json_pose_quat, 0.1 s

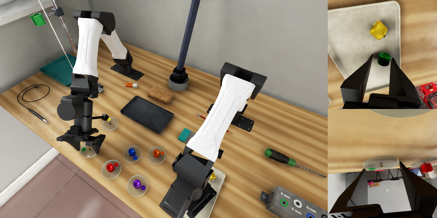R 515 -103 14, 62 26 -74, -39 92 0, 75. L 415 332 21, -3 19 -98, 33 93 17, 42. Camera 618 311 634, -53 -35 -77, -54 84 -1
{"right": {"position": [0.515, -0.103, 0.014], "rotation": [0.354, -0.185, 0.914, 0.071], "gripper": 0.075}, "left": {"position": [0.415, 0.332, 0.021], "rotation": [0.030, -0.166, -0.981, -0.094], "gripper": 0.042}}

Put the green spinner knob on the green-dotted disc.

{"right": {"rotation": [0.352, -0.185, 0.915, 0.070], "gripper": 0.063}, "left": {"position": [0.415, 0.333, 0.020], "rotation": [0.031, -0.165, -0.981, -0.094], "gripper": 0.014}}
